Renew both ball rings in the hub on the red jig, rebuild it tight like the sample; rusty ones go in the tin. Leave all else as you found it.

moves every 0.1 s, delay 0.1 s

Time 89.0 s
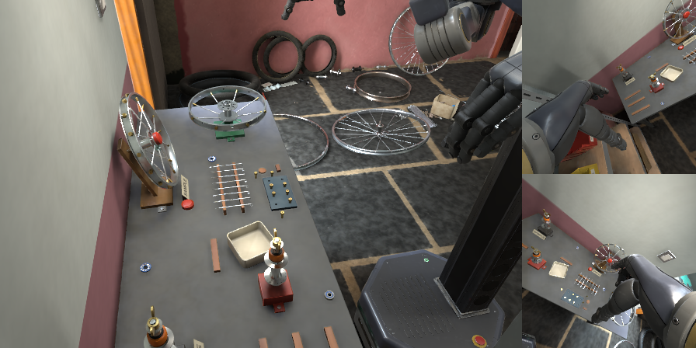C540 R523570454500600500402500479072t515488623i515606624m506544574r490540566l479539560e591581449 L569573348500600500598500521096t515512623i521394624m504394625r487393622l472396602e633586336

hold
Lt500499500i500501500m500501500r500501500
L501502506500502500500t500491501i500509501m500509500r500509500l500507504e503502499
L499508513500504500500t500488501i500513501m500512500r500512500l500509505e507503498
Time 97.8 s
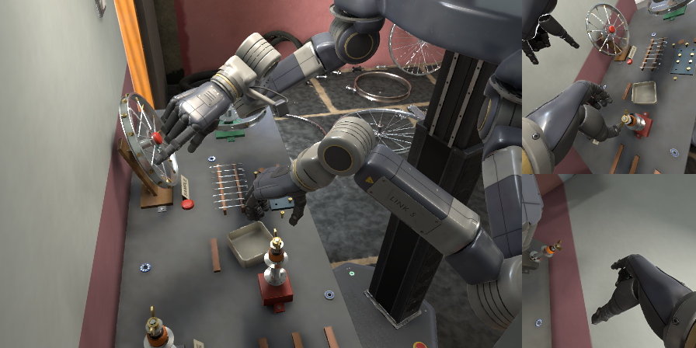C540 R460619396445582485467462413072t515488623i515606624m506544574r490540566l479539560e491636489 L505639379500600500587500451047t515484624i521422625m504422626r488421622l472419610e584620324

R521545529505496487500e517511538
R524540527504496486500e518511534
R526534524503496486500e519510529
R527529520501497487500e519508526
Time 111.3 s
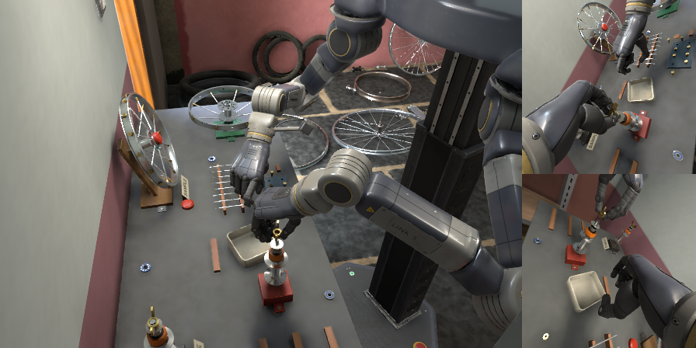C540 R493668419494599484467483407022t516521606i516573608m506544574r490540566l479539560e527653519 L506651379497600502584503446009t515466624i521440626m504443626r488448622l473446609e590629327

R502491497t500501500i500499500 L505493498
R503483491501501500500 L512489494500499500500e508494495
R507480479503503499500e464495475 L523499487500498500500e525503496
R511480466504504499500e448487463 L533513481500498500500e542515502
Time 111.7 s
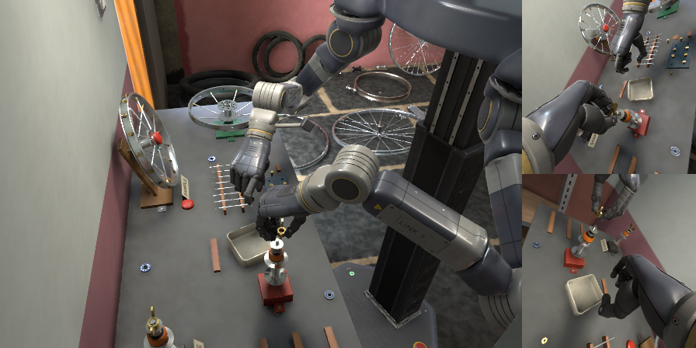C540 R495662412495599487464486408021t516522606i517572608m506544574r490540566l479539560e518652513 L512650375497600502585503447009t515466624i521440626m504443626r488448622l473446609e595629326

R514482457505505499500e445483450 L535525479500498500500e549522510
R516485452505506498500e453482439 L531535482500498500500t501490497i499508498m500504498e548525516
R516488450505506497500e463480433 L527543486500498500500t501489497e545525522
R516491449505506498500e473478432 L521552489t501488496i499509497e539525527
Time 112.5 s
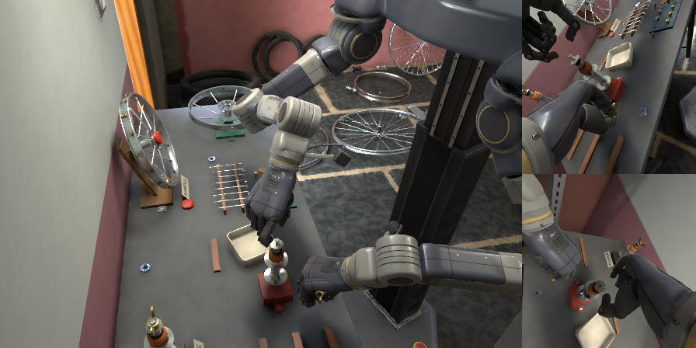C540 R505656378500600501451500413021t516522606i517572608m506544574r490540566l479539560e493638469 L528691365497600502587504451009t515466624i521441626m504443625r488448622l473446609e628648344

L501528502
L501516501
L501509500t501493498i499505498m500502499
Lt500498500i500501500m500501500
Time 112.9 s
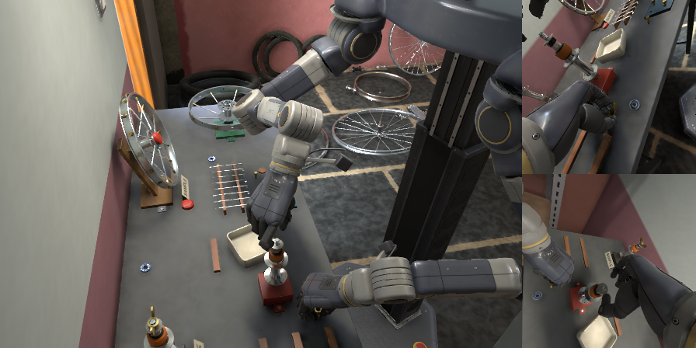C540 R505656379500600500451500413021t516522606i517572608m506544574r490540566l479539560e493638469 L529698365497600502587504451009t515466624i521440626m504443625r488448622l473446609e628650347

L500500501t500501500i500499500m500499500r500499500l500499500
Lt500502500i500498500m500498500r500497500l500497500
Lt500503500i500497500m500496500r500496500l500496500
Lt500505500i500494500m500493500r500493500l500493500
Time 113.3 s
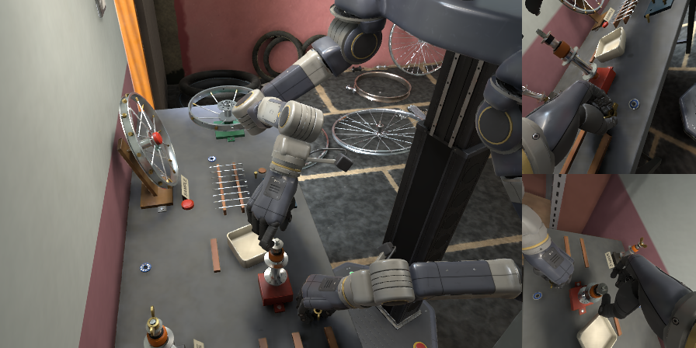C540 R505656379500600500451500413021t516522606i517572608m506544574r490540566l479539560e493638469 L528698365497600502587504451014t515469624i521438626m504440626r488445622l473443609e628650347

Lt500509500i500491500m500489500r500487500l500485500
Lt500506500
L501500501r500490500l500491500
Ll500496500
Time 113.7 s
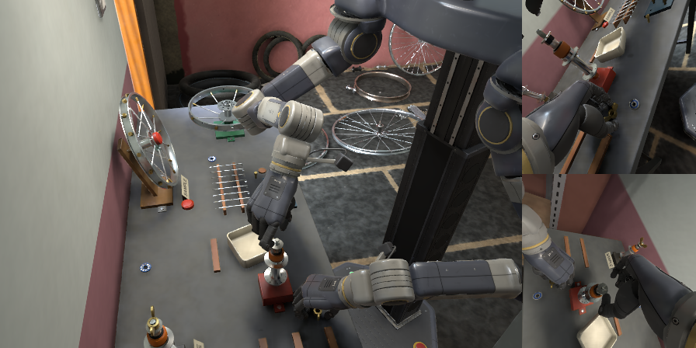C540 R505656379500600500451500413021t516522606i517572608m506544574r490540566l479539560e493638469 L528698365497600502587504451031t515476624i521429626m504430626r487431622l473428609e628650347

hold
Lt501501500i500501500
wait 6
R500506502 L500490502
R500513502 L499480499500501500500t500496500i500505499m500505499r500505500l500504500
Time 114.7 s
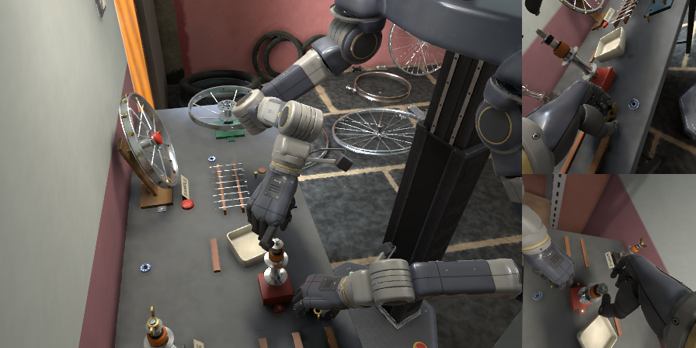C540 R505657379500600500451500413021t516522606i517572608m506544574r490540566l479539560e494639470 L529698365497600502587503451032t515477624i521430626m504430626r487429622l473427609e628650347

R501515502 L491473487501505501500t500497499i499504499m500502499l500505500
R501512501t501504500i501496500 L482468474502509503500t500493499i499505499m500502500
R500506500t501511500i501488500 L474465463503513504500t499500500i499500500
Rt501511500i501488500 L470464458504515505500t500497500i500502500m500501500
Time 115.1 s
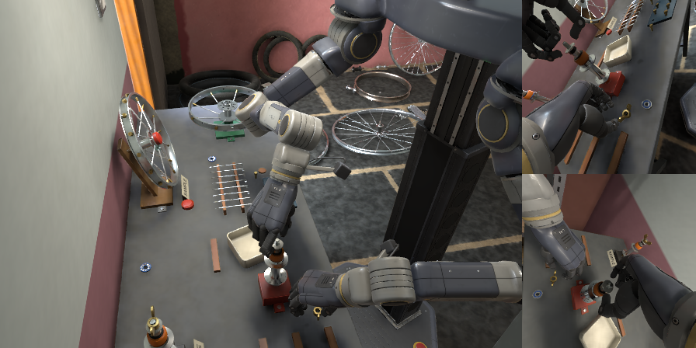C540 R505662379500600500451500413018t517524607i517570608m506544574r490540566l479539560e496641471 L523686357495600504582507443023t515472624i521435625m504432625r487434622l473432609e619644336

Ri501495500 L470464459504515505500t500500501i501500501m500502500
Rt500497499i500499499 L474467464503513505500t500498500i500501500m500501500e463473478
Rt500499498i501496497m500500498r500500498l500500498 L480475474503509504500t500501500i500499500m500501500e471478485
Rm500500497r500500497 L487484483502506502500m500501500
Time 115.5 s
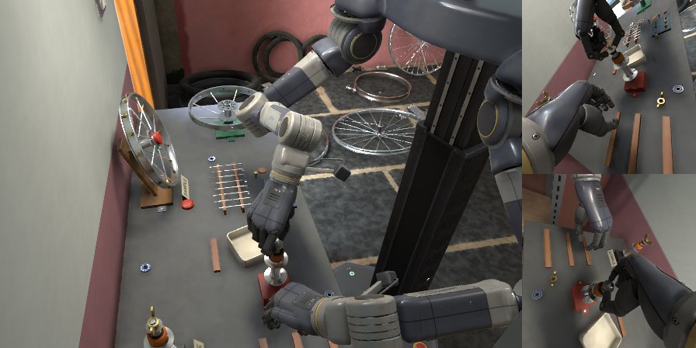C540 R505662379500600500451500413012t517527607i518564608m506544574r490540566l479539559e496641471 L510671340489599511567516427021t515471624i521435625m504434625r487434622l473432609e604633327

Rt501503499i501496499m500500497l501500497 L495493493t500501500
Rm500500497r500500497 L500497499
Ri500496499m500500497r500500497l501501498
Rm500500497r500500497l500500498
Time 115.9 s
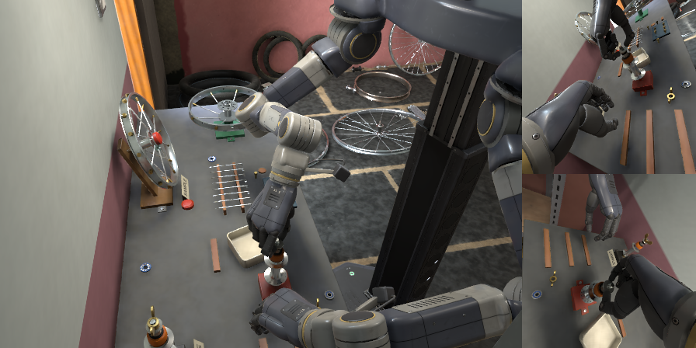C540 R505662379500600500451500413011t518527607i518564608m506544570r490540562l479539556e496641471 L508668337489598513564517425022t515472624i521434625m504435625r487434622l473432609e602631326

Rt499502498m500500497r500500497l500500498
Rm500500497l500500498 L500500501
hold
Rm500501498r500501499l500501499
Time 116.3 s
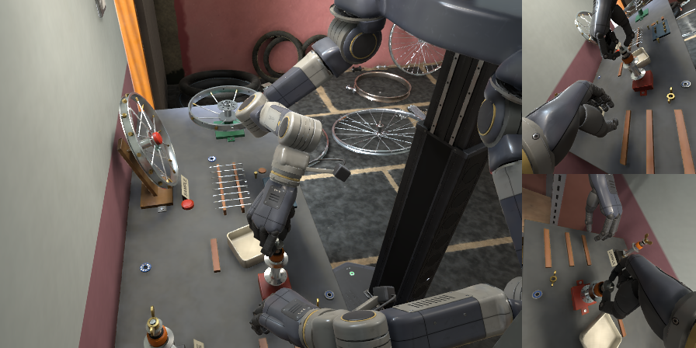C540 R505662379500600500451500413011t518528606i518564608m506544566r490540559l479540553e496641471 L508668337489599513564517425022t515472624i521434625m504435625r487434622l473432609e602631326

R500497502
R500494502
R500490501i501495498r499501499l500501499
R501487501
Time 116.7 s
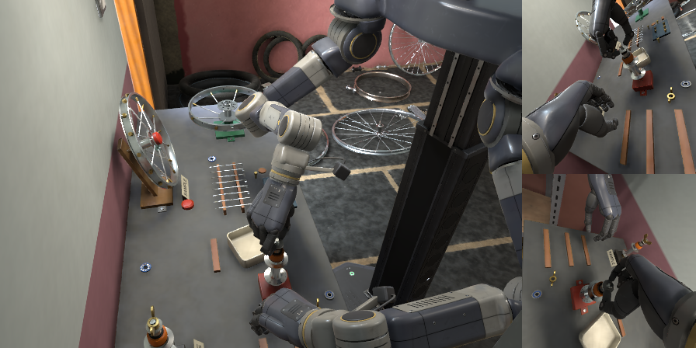C540 R505661379500600500451500413011t517528606i518564608m506545564r491541558l479541553e495640471 L508668337489599513564517425022t515472624i521434625m504435625r487434622l473432609e602631326

R501486501
R501487501
R501492501
hold
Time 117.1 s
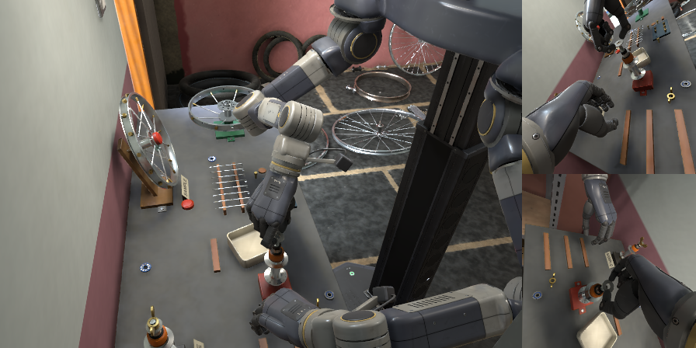C540 R505656379500600500451500413011t517528606i518564608m506545564r490542558l478541552e494638469 L508668337489599513564517425022t515472624i521434625m504435625r487434622l473432609e602631326

hold
R495493501500496500500
R488489500500490500500 L500499503
R475500499500480500500 L499496509499498500500
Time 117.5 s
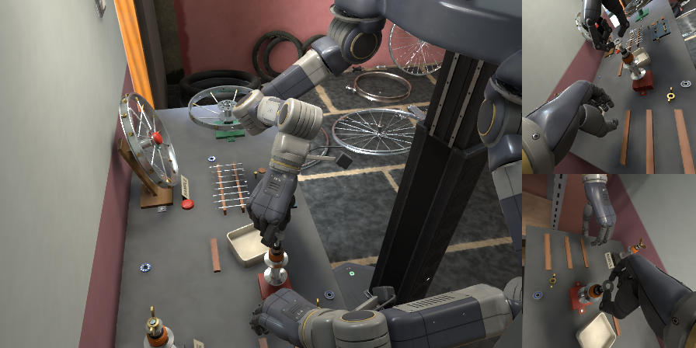C540 R503654379500600500455500411011t517528606i518564608m506545564r490542558l478541552e492637470 L508668337489599513564517425022t515472624i521434625m504435625r487434622l473432609e602631326

R463516498500470500500e493495522 L498492518498496499500
R458532498499467500500 L496486531497492497500
R460545498499470500500 L493480543496488496500e498491495
R471556499499477500500 L492477552495486495500
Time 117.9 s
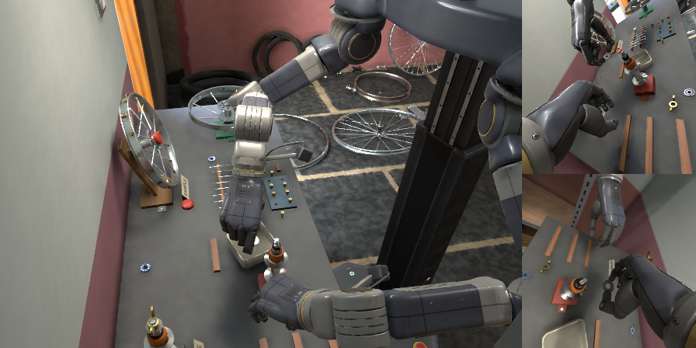C540 R488663377500600501495501400011t517528606i518564608m506545564r490542558l478541552e491636477 L506664347491599509571513431022t515472624i521434625m504435625r487434622l473432609e602630325

R481562500499484500500 L492477556495485494500
R490563500500490500500 L492481553497486494500
R495558501500495500500 L493489544498488495500
R498546501e510511496 L496505526499492497500e483496502
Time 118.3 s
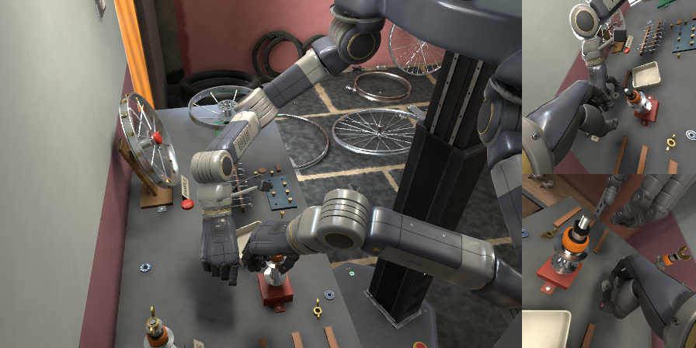C540 R480689377501600501517501401011t517528606i518564608m506545564r490542558l478541552e497643475 L503656369499600501584502446022t515472624i521434625m504435625r487434622l473432609e592623323

R500532501e506506497 L500519509e498505503
R501519500 L502516501
R502511500t500501499i501496498
R501504501t500501500i500499500
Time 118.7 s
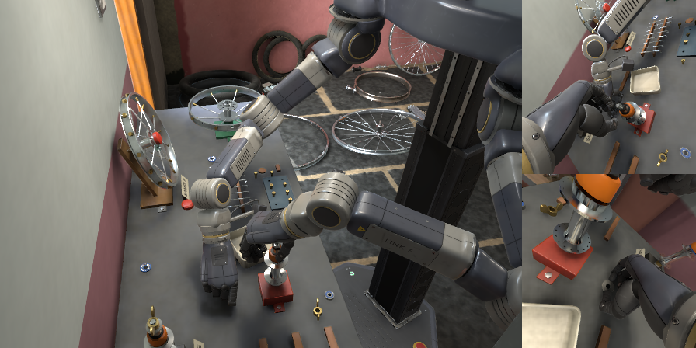C540 R480702377500600500518500402011t517528606i518564608m506545564r490542558l478541552e499645474 L502661373500600500587500451022t515472624i521434625m504435625r487434622l473432609e592625324

Rt500499500i500501500
Rt500498500i500502500
Rt499496500i499504500
Rt499495500i499507500m500499504r500500502l500499502
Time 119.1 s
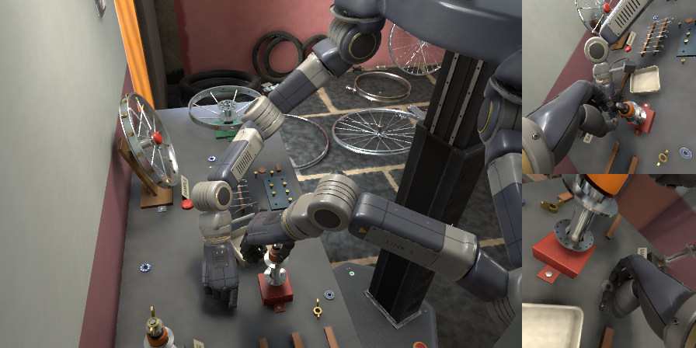C540 R480703377500600500518500402013t517526606i518565608m506545564r490542558l478541552e499646474 L502661373500600500587500451022t515472624i521434625m504435625r487434622l473432609e592625324

Ri499507500m500500506r500500504
Rm500499507r500499503l501498503
Ri499503499m500500505r500500502l501498503
Rm500500504r500500502l500500502
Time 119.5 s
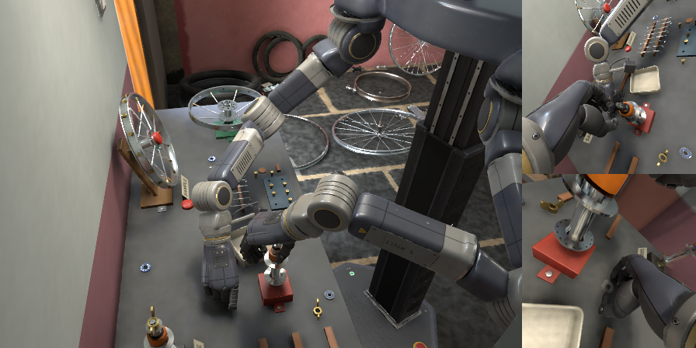C540 R480703377500600500518500402021t516522606i517572608m506543572r490541561l479539555e499646474 L502661373500600500587500451022t515472624i521434625m504435625r487434622l473432609e592625324

Ri500500499m500500502r500500502l500500502
Ri500499500r500500502
Rr500500502l501499502
R501498501i500499501r500500502l500500502 L500499503
R503492504499501500500l500500502 L499499514
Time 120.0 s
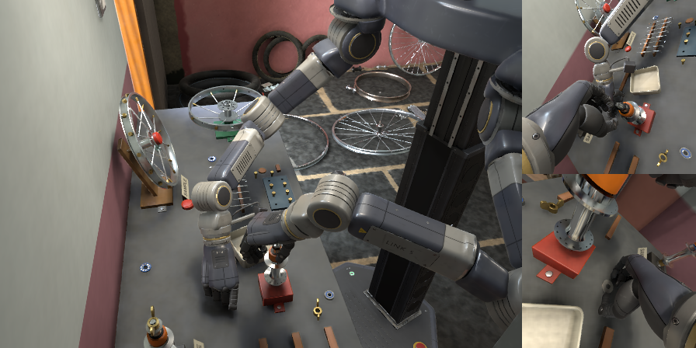C540 R480703377500600500518500402021t516522606i517572607m506544574r490541565l479539558e499646474 L502661373500600500587500451022t515472624i521434625m504435625r487434622l473432609e591625324

R505485509498504500500r500499501 L501500526
R509477519497509500500r500499501 L511500533
R514469530496513500500 L522499533
R517463540495516500500 L525499522t508495500
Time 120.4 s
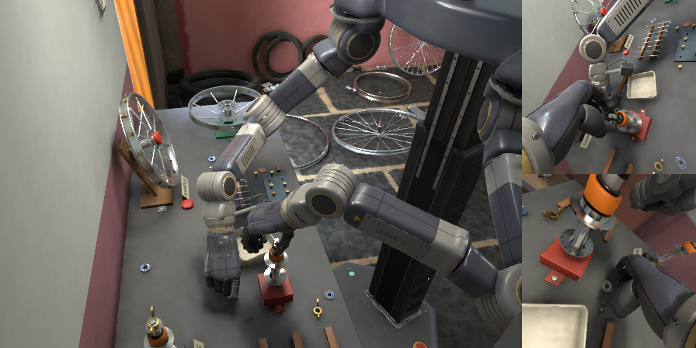C540 R483694384500600496505496400021t516522606i517572608m506544574r490540566l478539560e503650486 L506661385500600500587500450025t512475624i521434625m504435625r487434622l473432609e589627326

R518461546494517500500 L519499499e516500496
R516463548494516500500 L506500478
R514466548496516500500e547517530 L491500466500500500500
R512470546497514500500e546513522 L480500467
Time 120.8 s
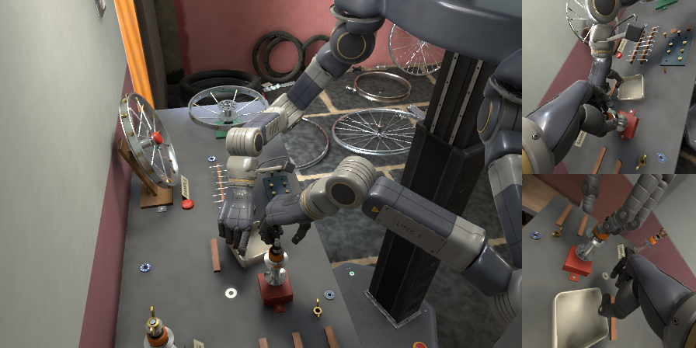C540 R490677404497599487480486403021t516522606i517572608m506544574r490540566l478539560e523659502 L509660380500600501586500450024t516472624i521434625m504429627r487433622l473432609e595626324

R510474541497511500500e543511514 L476501478t499500500r500502499
R508481530498508500500 L483500500i500504499
R506489521500505500500 L495499522i500502500
R504495512500502500500 L510499533
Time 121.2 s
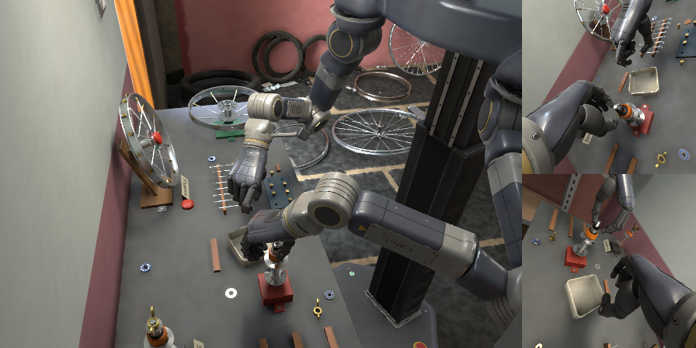C540 R493669416494598483468482407021t516522606i517572608m506544574r490540566l478539560e538663506 L502661376500600500587500451022t515472624i521434625m504434625r487435621l473432609e589625325

L522499533t502499500
L524499520t507494500
L519499498e517500496
L505500477t500499500e517495494
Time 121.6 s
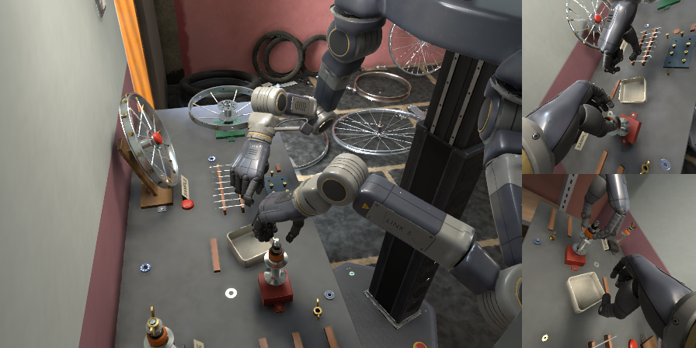C540 R493668419494598483467482407021t516522606i517572608m506544574r490540566l478539560e539663506 L510661385500600500587500451021t516472624i521435626m504435625r487434621l473432609e593627325

L491500466
L481500470
L477500480
L484500501
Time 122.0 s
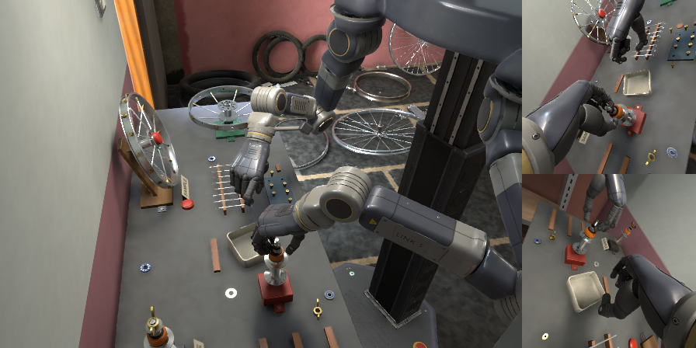C540 R493668419494598483467482407021t516522606i517572608m506544574r490540566l478539560e539663506 L505661375500600500587500450023t515471624i521432626m504434625r487434621l473432609e592625324

L495499522
L510499533e491500502
L522499533
L525499520t507494500
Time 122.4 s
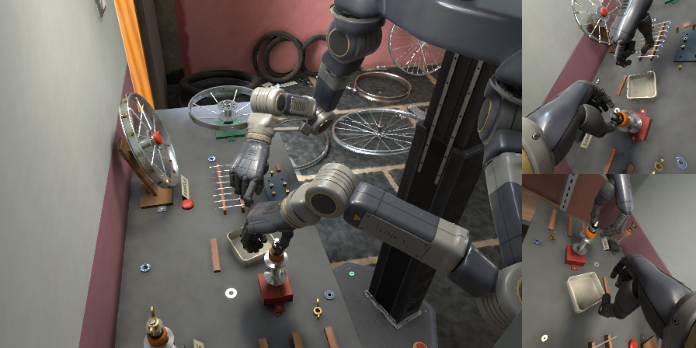C540 R493668418494598483467482407021t516522606i517572608m506544574r490540566l478539560e539663506 L505661383500600500587500451026t511476625i521435626m504435625r487434621l473432609e589625325

L519499498
L505499478
L491500467
L481500469
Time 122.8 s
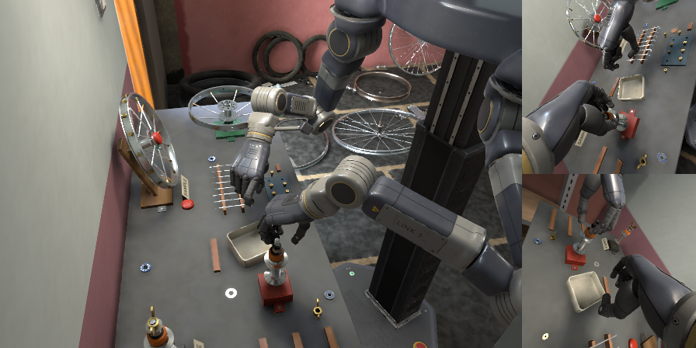C540 R493668419494598483467482407021t516522606i517572608m506544574r490540566l478539560e539663506 L509660379500600500587500450024t516471625i521435626m504429627r487433622l473432609e595626324

L477500477t499501500e488492499
L484500488
L495499497
hold
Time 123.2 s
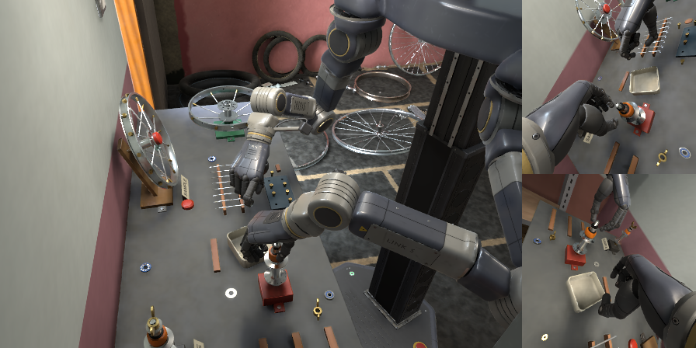C540 R493668418494598483467482407021t516522606i517572608m506544574r490540566l478539560e539663506 L502661373500600500587500450022t515472625i521435626m504434625r487434621l473432609e591624324

hold
hold
hold
L499500513
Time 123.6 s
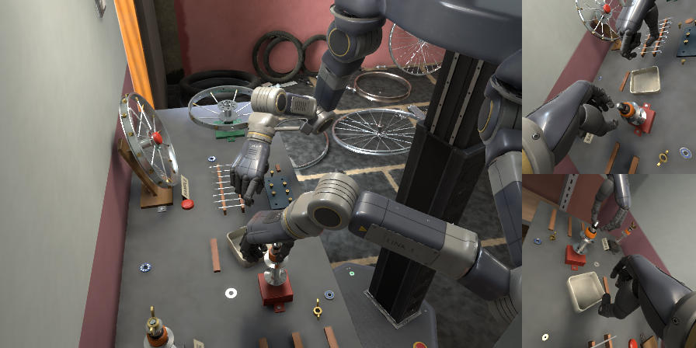C540 R493668418494598483467482407021t516522606i517572608m506544574r490540566l478539560e539663506 L502660373500600500587500451022t515472625i521435626m504435625r487434621l473432609e591624323

L501500527
L511499534
L522499533
L524499520t507493499e509502499
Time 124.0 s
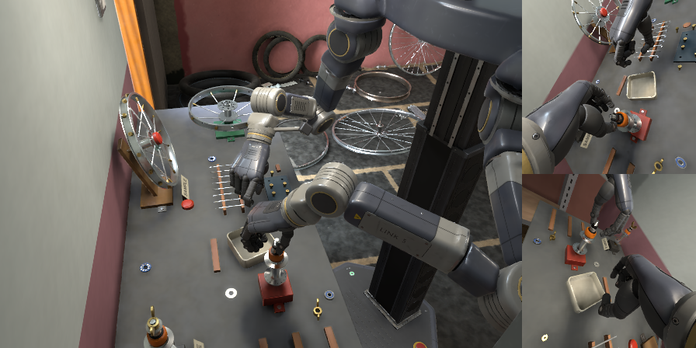C540 R493668418494598483467482407021t516522606i517572608m506544574r490540566l478539560e539663506 L506660385500600500587500450025t513475625i521435626m504435625r487434621l473432609e589625325

L519499498
L506499477t501499500
L492500467
L481501469
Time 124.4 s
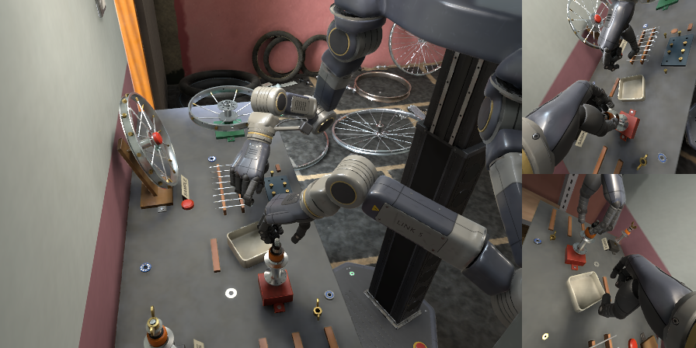C540 R493668419494598483467482407021t516522606i517572608m506544574r490540566l478539560e539663506 L510660381500600501587501450023t516471624i521435626m504432626r487432622l473432609e595625324

L476500479
L483500500
L495499522e484497502
L511499533e491499502
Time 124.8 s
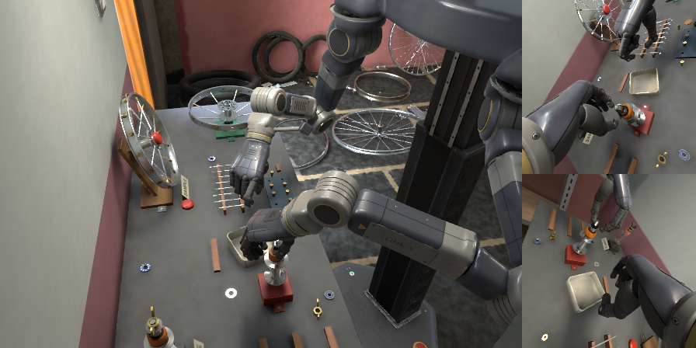C540 R493668418494598483467482407021t516522606i517572608m506544574r490540566l478539560e539663506 L502661378500600500587500451023t513473625i521435626m504434625r487434621l473432609e589623324

L522498533e500503501
L524499520t506494499
L519499498
L505500478t500499500
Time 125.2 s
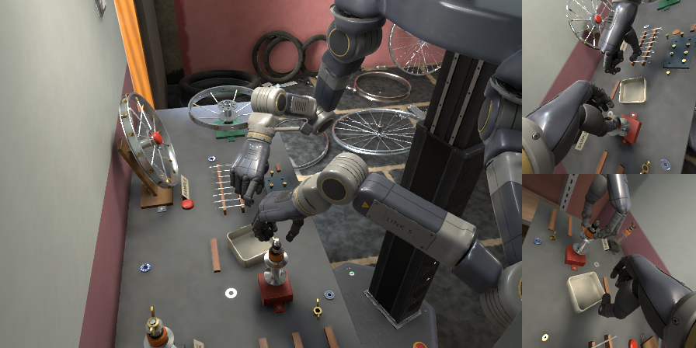C540 R493668419494598483467482407021t516522606i517572608m506544574r490540566l478539560e539663506 L510660385500600500587500451021t516471624i521435626m504435625r487434621l473432609e592625324

L491500466
L481500469
L477500479e488493499
L484500501
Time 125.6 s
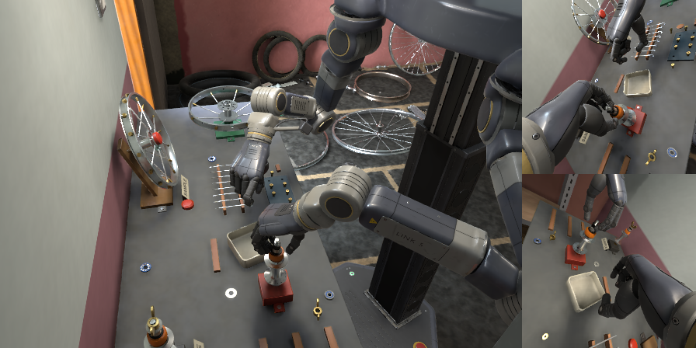C540 R493668419494598483467482407021t516522606i517572608m506544574r490540566l478539560e539663506 L505660375500600500587500450023t515471625i521432626m504434625r487434621l473432609e592623323

L495499522
L510499533
L522498533
L524499520t506494499e509502499
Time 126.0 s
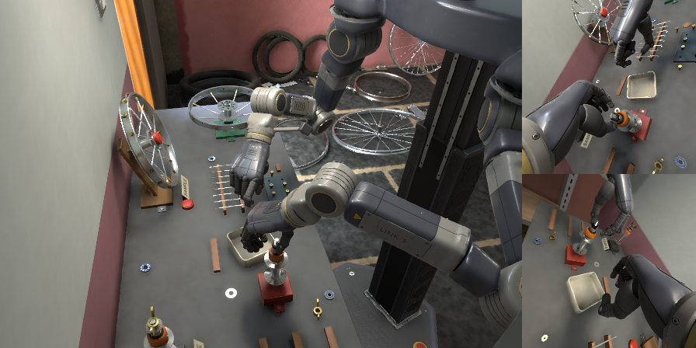C540 R493668418494598483467482407021t516522606i517572608m506544574r490540566l478539560e539663506 L505660383500600500587500451026t512476625i521435626m504435625r487434621l473432609e589624324

L519500498
L505500478
L491500467
L481500469t500501500
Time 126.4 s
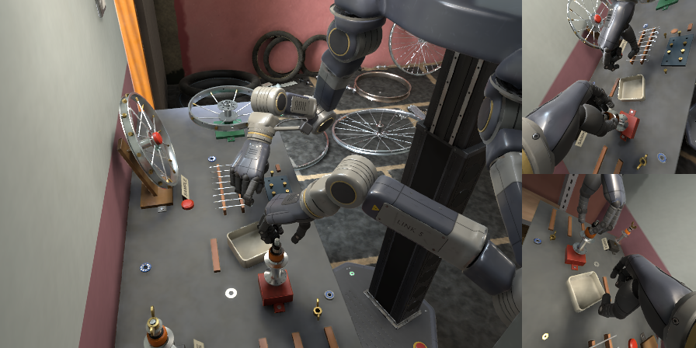C540 R493668419494598483467482407021t516522606i517572608m506544574r490540566l478539560e539663506 L509660379500600501587500450024t515471624i521435626m504429627r487433622l473432609e594624323

L477500479
L483499501
L495499522e483496502
L510499532
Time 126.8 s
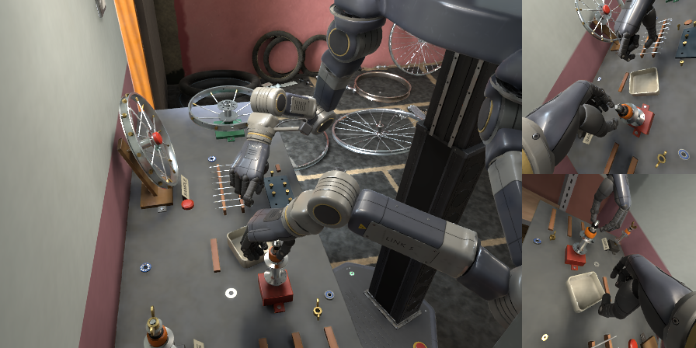C540 R493668418494598483467482407021t516522606i517572608m506544574r490540566l478539560e539663506 L502660378500600500587500451023t513473624i521435626m504434625r487434621l473432609e589622324

L522498533
L525499521t506494500
L519499498
L505500477t500499500
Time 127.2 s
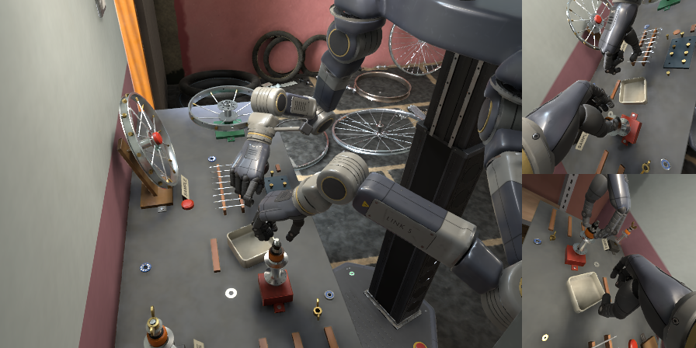C540 R493668419494598483467482407021t516522606i517572608m506544574r490540566l478539560e539663506 L510660385500600500587500451022t516472624i521435626m504435625r487434621l473432609e592624323

L492500467
L481500470e497493498
L476500479e487492499
L483500500
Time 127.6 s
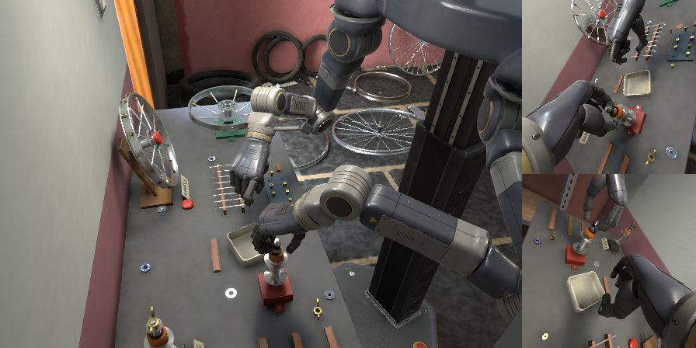C540 R493668419494598483467482407021t516522606i517572608m506544574r490540566l478539560e539663506 L505660375500600500587500450023t515472624i521433626m504434625r487434621l473432609e592622323

L495499522
L511499533
L522499533
L524499520t505494500e509502499
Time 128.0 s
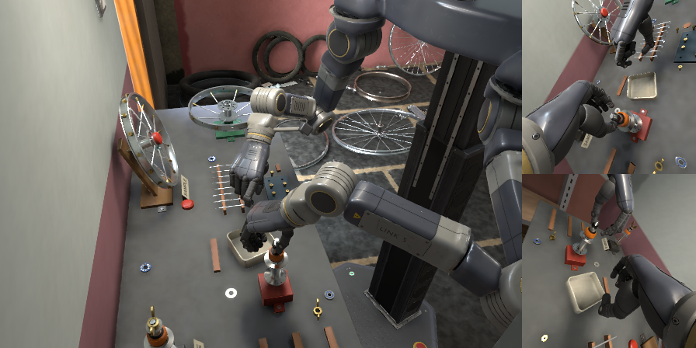C540 R493668418494598483467482407021t516522606i517572608m506544574r490540566l478539560e539663506 L505660383500600500587500450025t513475625i521435626m504435625r487434621l473432609e588623324

L519499498
L505500477
L491500466
L481500470
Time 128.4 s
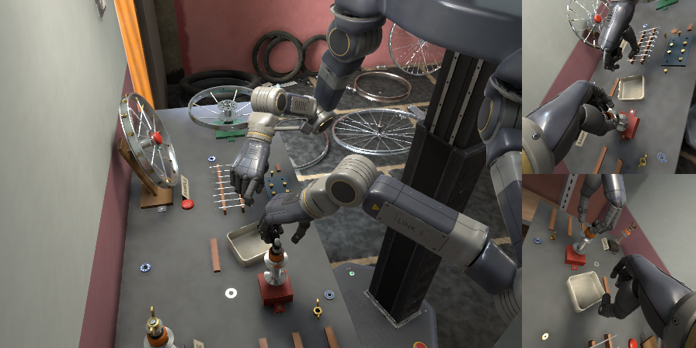C540 R493668419494598483467482407021t516522606i517572608m506544574r490540566l478539560e539663506 L508660379500600500587500450024t515471625i521435626m504429627r487434621l473432609e594623323

L478500479
L485500489
hold
hold
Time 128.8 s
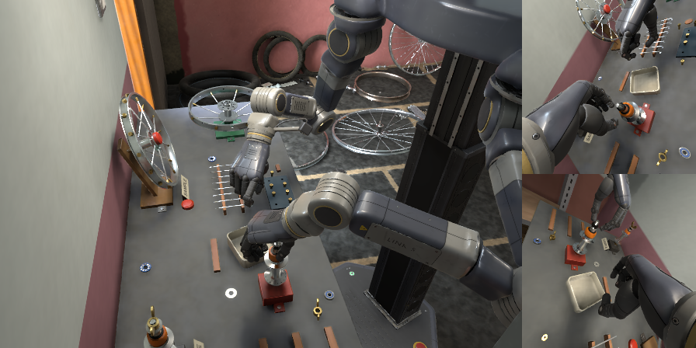C540 R493668418494598483467482407021t516522606i517572608m506544574r490540566l478539560e539663506 L502660373500600500587500450021t515471625i521435626m504434625r487434621l473432609e591622323

hold
L504499506t500504500i500497500m500497500r500497500l500497500
L507499511t500510500i500491500m500491500r500491500l500491500e500498499
L508500513
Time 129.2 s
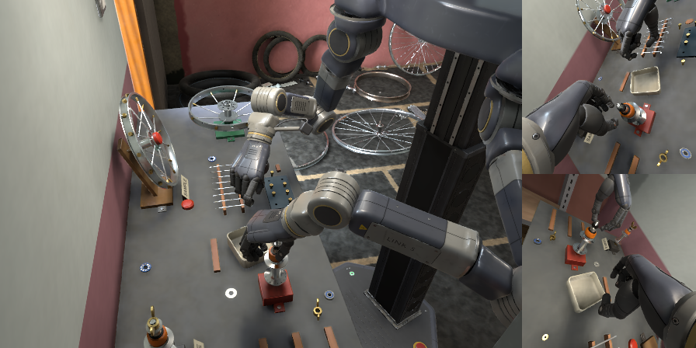C540 R493668418494598483467482407021t516522606i517572608m506544574r490540566l478539560e539663506 L503660375500600500587500451025t515473625i521433626m504433625r487433621l473430609e591621323

L508502513r500494500
L507507510
L504511506
L502513503
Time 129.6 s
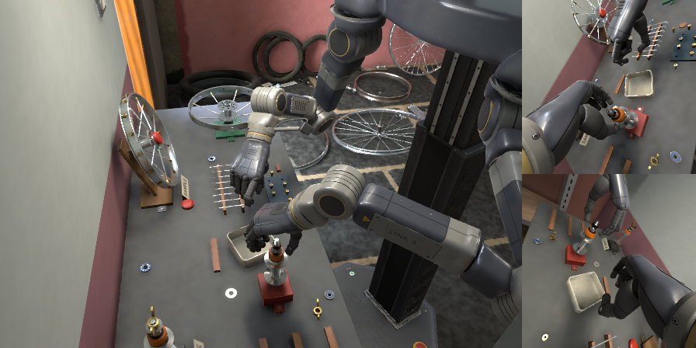C540 R493668419494598483467482407021t516522606i517572608m506544574r490540566l478539560e539663506 L506662379500600500587500451040t515481625i521426626m504426625r487425621l472423609e592623323

L501513501
L501508500
hold
hold
